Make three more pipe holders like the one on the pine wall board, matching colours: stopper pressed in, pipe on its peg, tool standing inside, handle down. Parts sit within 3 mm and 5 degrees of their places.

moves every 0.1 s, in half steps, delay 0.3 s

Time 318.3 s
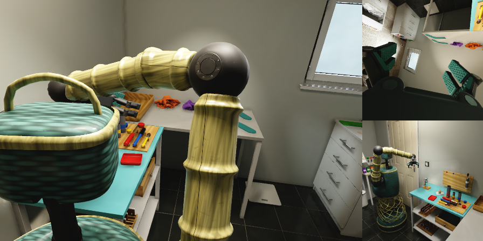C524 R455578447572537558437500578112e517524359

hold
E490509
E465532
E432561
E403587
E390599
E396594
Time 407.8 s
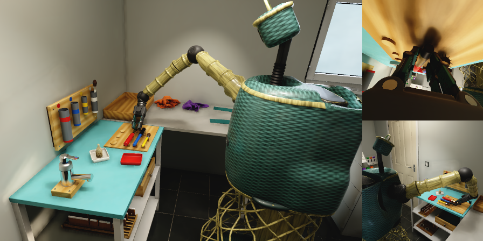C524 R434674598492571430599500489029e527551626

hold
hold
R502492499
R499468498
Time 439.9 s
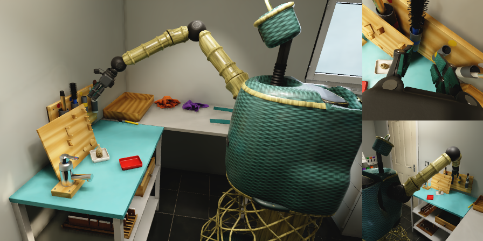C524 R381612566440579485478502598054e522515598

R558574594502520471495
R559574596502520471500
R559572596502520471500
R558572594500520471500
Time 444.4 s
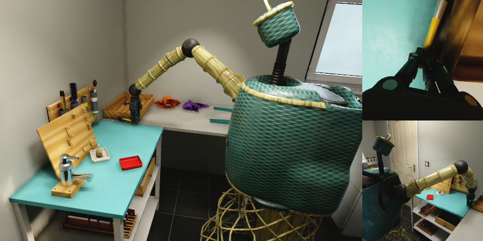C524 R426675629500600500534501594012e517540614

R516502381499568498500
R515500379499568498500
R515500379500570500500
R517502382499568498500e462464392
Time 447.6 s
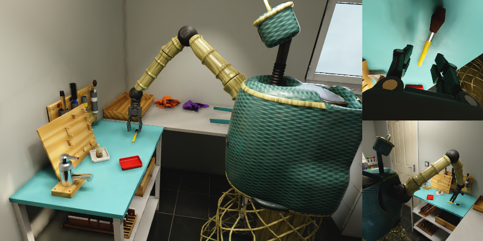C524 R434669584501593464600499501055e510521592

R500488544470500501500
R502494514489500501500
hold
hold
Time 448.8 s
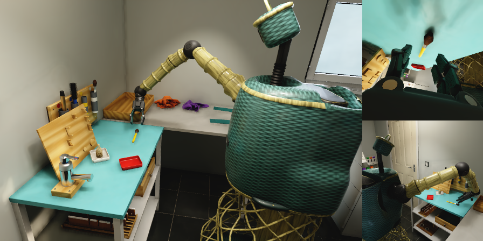C524 R434665601501571429600500501059e519542617

R503510497500502500481
R506526489
R506538484500502500481
R504538489
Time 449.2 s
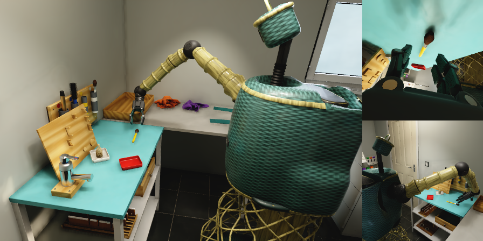C524 R434665600501571429600500501059e519543617

R503536497
R502534499
R502528499
R499512498
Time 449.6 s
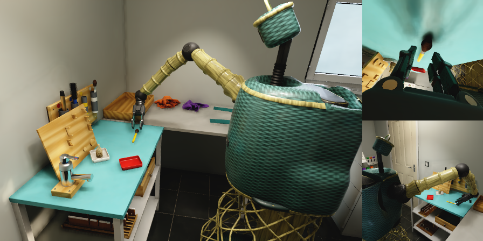C524 R435673598500571429600500500039e518546617

hold
hold
hold
hold
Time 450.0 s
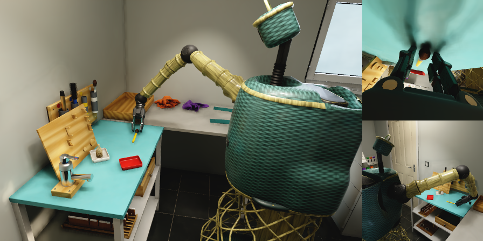C524 R435677598500571429600500500039e516549618

hold
R500500500
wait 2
R502498499
hold
R502498499500500500461
hold
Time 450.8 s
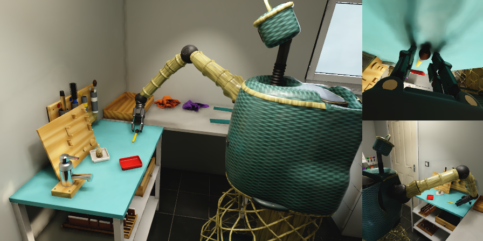C524 R435678598500571429600500500039e516550618

hold
hold
hold
hold
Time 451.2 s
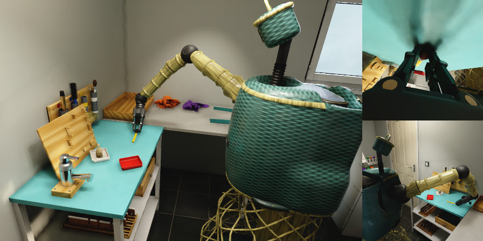C524 R435677599500571429600500500024e516549618

R499502498500500500508
R499504498
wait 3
R499504498500500500510
hold
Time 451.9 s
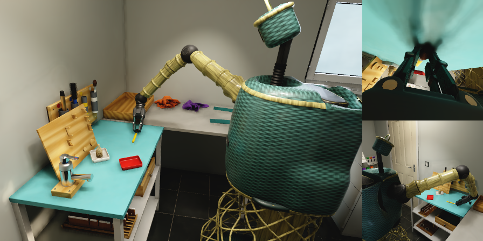C524 R435677599500571429600500500024e516550618

R502502499
R502502499501500502493
R502502499501500502495
R499502498500500500500
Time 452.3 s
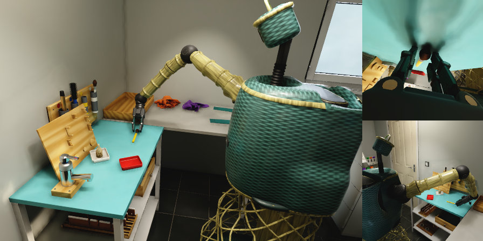C524 R435678599500571429600500500034e516550618

R499502498500500500517
hold
hold
hold
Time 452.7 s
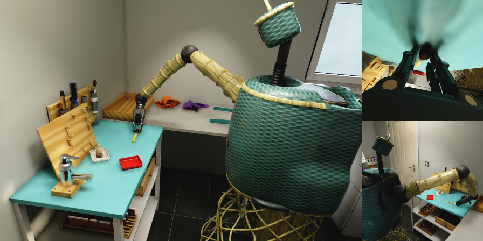C524 R435678599500571429600500500029e516550618

hold
hold
R500498500500500500486
R499496498500500500460
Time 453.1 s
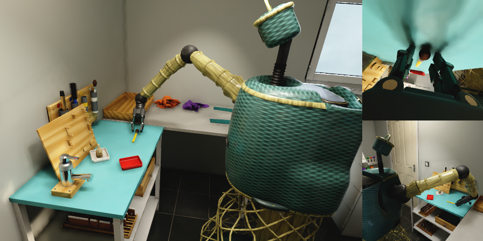C524 R435678599500571429600500500045e516550618

R501496497500500500460
R501496497500500500466
hold
hold
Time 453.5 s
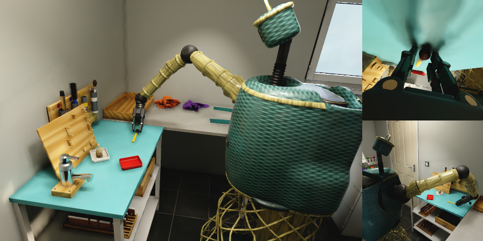C524 R435678599500571429600500500024e516550618

hold
R499468498501498502500
R494436496504496505500
R476412491512484517500
R457406482521470528500
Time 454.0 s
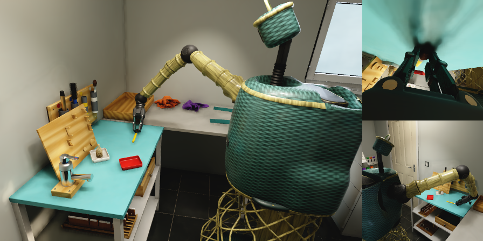C524 R435677598500571429600500500024e516550618

R439400477528458538500
R431396474533454542500
R430394477533454544500
R430392477533454544500e513436461
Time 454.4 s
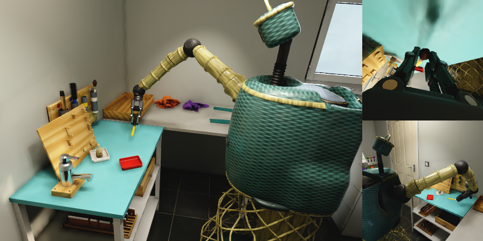C524 R430661597499576435599511512024e519538614

R429392475533454544500
R430392477532456545500
R432390476531456543500
R435388477530458541500
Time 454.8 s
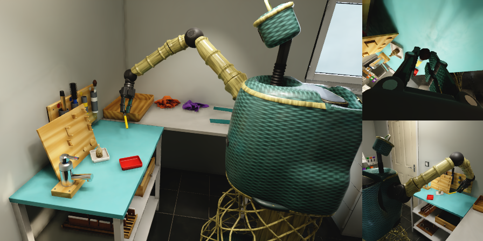C524 R415639592492588454580533549024e520523604

R435386477529458540500
R433388478529460540500
R430390477528460542500
R427396474531458543500
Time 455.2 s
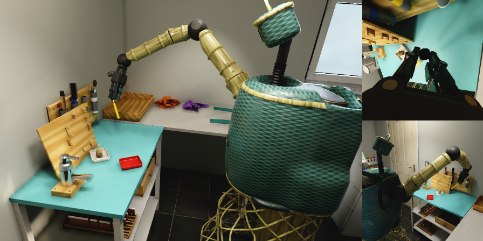C524 R400616588476592470547538580024e523512597

R419402476532454545500
R411412474532452547500e489518509
R415428477531456543500e483528516
R428444482526464537500
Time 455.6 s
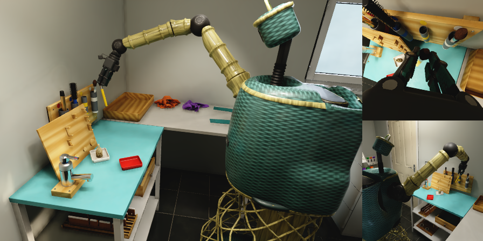C524 R385592583457588479509527596024e525506593

R458468490513480523500
R487490495502494510500
hold
R502500499500500500500
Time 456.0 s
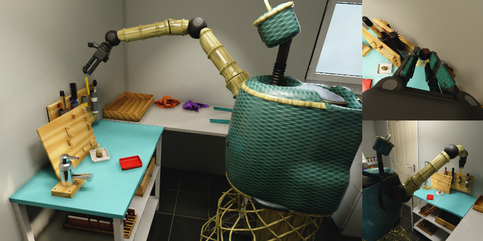C524 R367576578439577480472502596024e522511594

hold
R499504498
R497520499
R493536499503500501500
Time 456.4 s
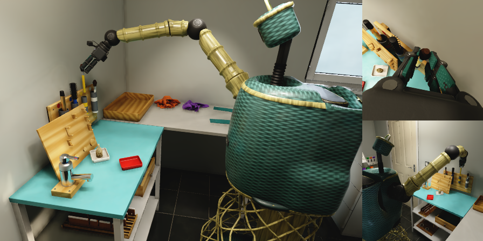C524 R366575577436574479469500595024e521512595

R493538499
R499528498
R505520498
R507520497
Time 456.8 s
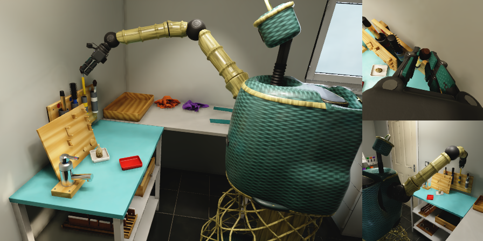C524 R365579577436574480469499595024e520513595

R504530498
R499544498
R497564499
R497574499
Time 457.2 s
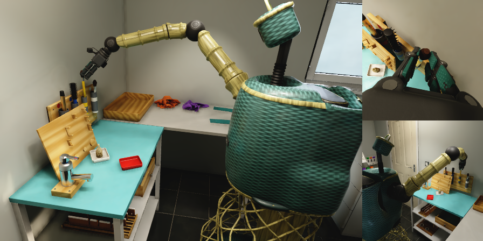C524 R365584577436574480469498595024e519514596

R500562500
R500540500
R502516499
hold
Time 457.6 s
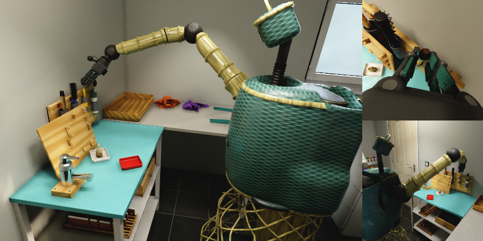C524 R365597577436574480469499595024e517518597

hold
hold
R501502497500500500508
R501504497
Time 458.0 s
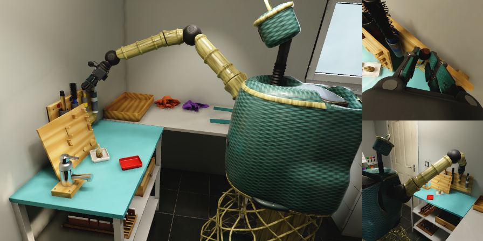C524 R365602577436574480469499595024e516520598

R501504497
hold
hold
R502498499500500500510
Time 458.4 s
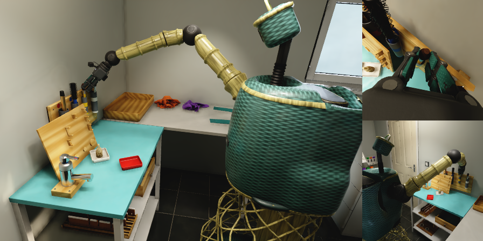C524 R365603577436574480469499595024e515520598

hold
hold
hold
hold
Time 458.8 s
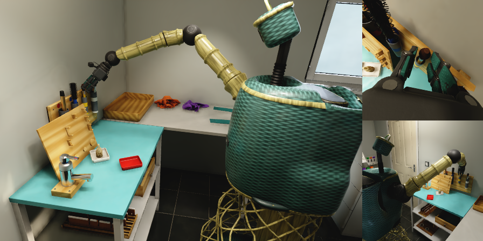C524 R365603577436574480469499595034e515520598

hold
hold
R499500498500500500495
hold
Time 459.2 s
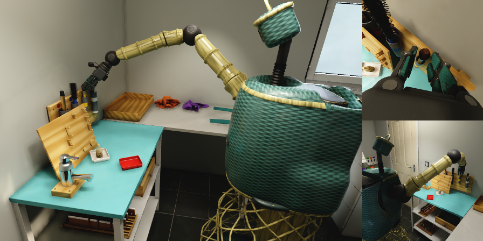C524 R365603577436574480469499595034e515520598

hold
R502498499500500500516
hold
hold
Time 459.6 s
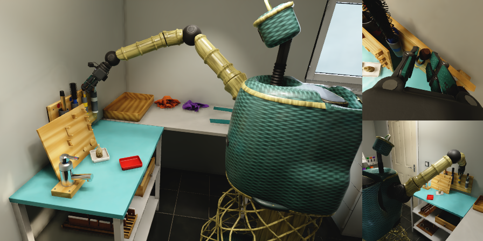C524 R365603577436574480469499595029e515520598

hold
hold
hold
hold
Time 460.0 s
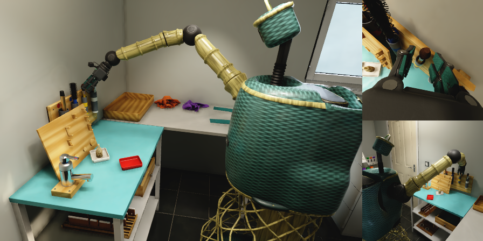C524 R365603577436574480469499595045e515520598

hold
hold
R533486505499500498500
R562476507497504497500
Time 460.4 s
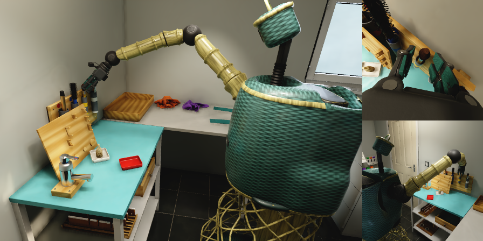C524 R365603577436574480469499595045e515520598

R565482479490520487500
R550504440482536475497
R527526404476550467500
R519536388472556462500
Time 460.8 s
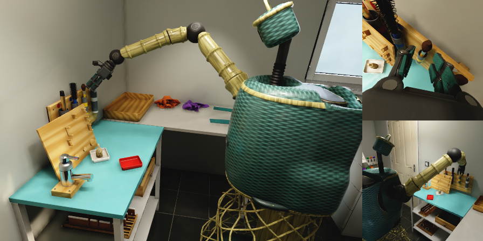C524 R373601578437575480472502596045e521516600

R519530382471560460500
R518528386470562459500e450478367
R511522389474564463500
R506516387482564466497
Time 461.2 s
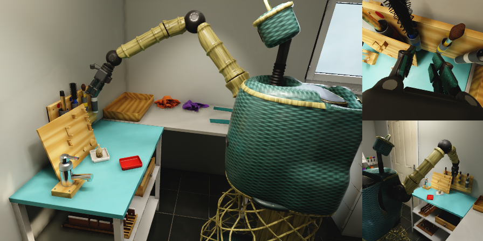C524 R380606558450585486511522597042e517502577

R502500380487564466500
R498496380487568466496
R481496392489572466500
R462502403491572467500
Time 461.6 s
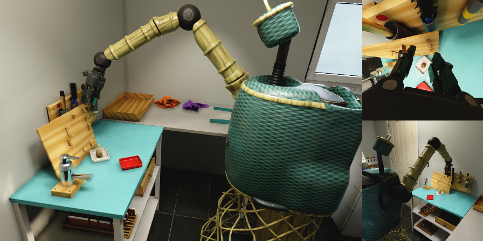C524 R382610535468594491560528575039e508498547

R444506420497568470500
R432508439502562475500
R429508455503556477500
R435508468502546481497
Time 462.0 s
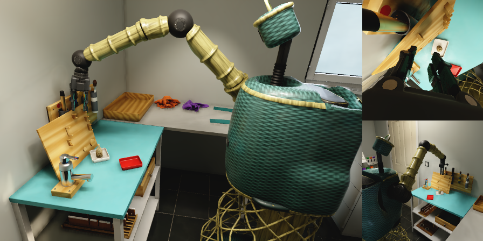C524 R377609513488599496594512531038e497506516

R441508476502540486500
R458506484502530490500
R480504496
R495500504500504500500
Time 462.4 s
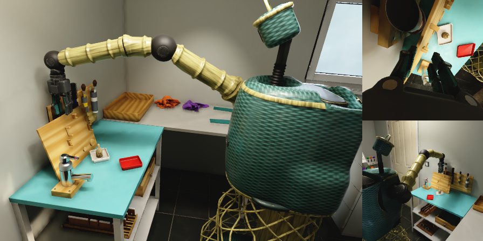C524 R363611502504600500600496493038e481530505

hold
R499498503
hold
hold
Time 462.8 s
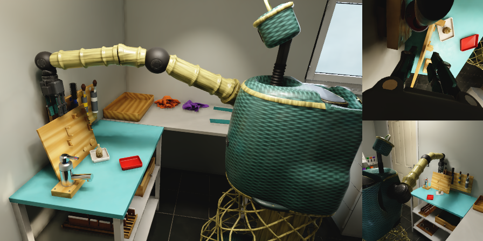C524 R359611501507600500598493483035e474544505

hold
hold
hold
hold
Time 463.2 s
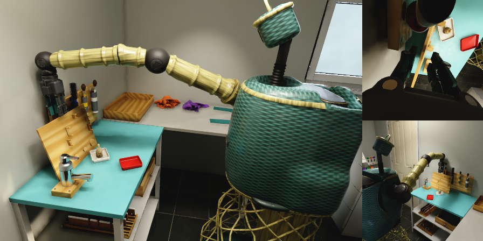C524 R358611501507600500598493483035e474544506

hold
hold
R501500502
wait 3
R502526499
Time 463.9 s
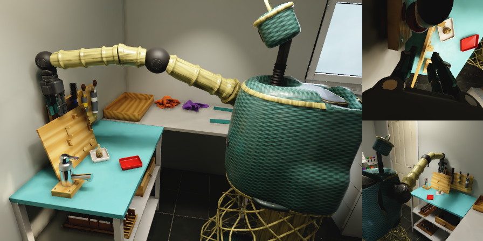C524 R358611501507600500598493483035e474544506

R502552499
R502566499
R502560499500500500495
R518534496
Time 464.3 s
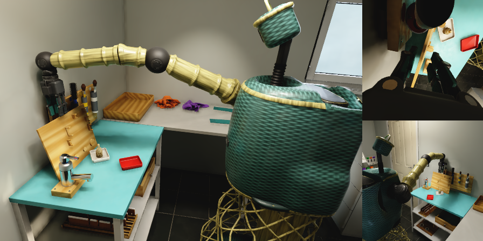C524 R359613501507600500598493483035e474544506

R530506493500500500491
R538488491
R540490491500500500492
R536494492
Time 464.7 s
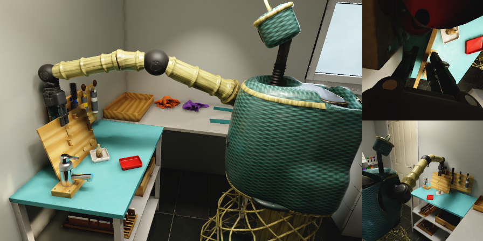C524 R360625501507600500598493483030e474545504

R532496494
R523498496
hold
hold
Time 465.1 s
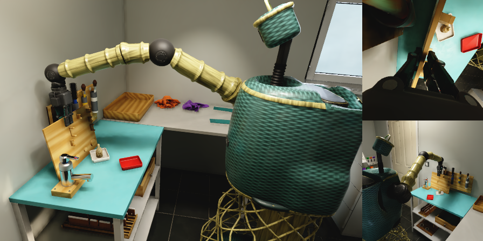C524 R368624499507600500598493483016e480534501

R498500501500500500484
R500498500
hold
hold
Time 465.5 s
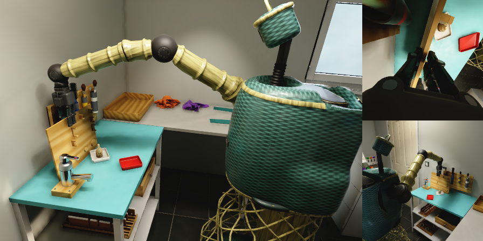C524 R371624499507600500598493483016e482531500

hold
hold
hold
hold
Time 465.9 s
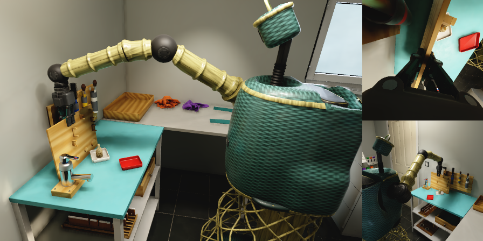C524 R371624499507600500598493483007e482531500

R501496497
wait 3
R502460505
R504426514
R513408534501500502500
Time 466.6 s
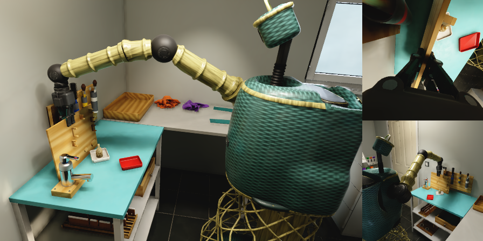C524 R371624499507600500598493483007e482531500

R522416554502500504500
R529428579501498506500
R539442594501498506500
R549454603501494506500
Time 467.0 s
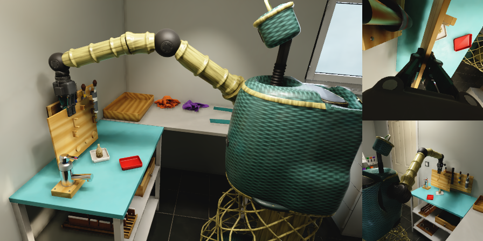C524 R372610504506600499598494483007e485525501

R555462602502490505500
R561472600503484501500e548440557
R565480598502478499500e547446564
R569488598500472500500
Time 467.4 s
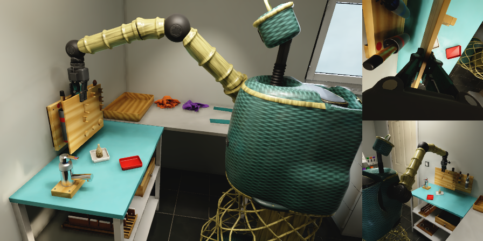C524 R381599524500600499599500487007e494510510

R573492597500470500500
R575494593502464499500
R575496591502456499500
R573502583502448499500
